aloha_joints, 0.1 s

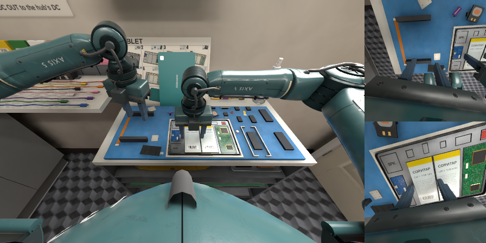R joints 93 22 -92 108 -89 91 -94, 387 -37 35, 1 -4 -100, 0 -100 4, 61. L joints 96 42 -80 111 -81 101 55, 407 149 116, 0 0 -100, -28 -96 0, 45. Torso joints 260. Base. Head 0 46. Camera 110 0 389, 70 0 -72, 0 -100 0
[1.673, 0.726, -1.399, 1.945, -1.412, 1.769, 0.957, 0.41, 1.621, 0.387, -1.599, 1.893, -1.545, 1.582, -1.636, 0.56, 0.260, 0.000, 0.000, 0.000, 0.000, 0.799]

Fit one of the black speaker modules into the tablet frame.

[1.673, 0.725, -1.399, 1.945, -1.412, 1.769, 0.958, 0.41, 1.663, 0.420, -1.564, 1.893, -1.500, 1.620, -1.598, 0.52, 0.260, 0.000, 0.000, 0.000, 0.001, 0.798]
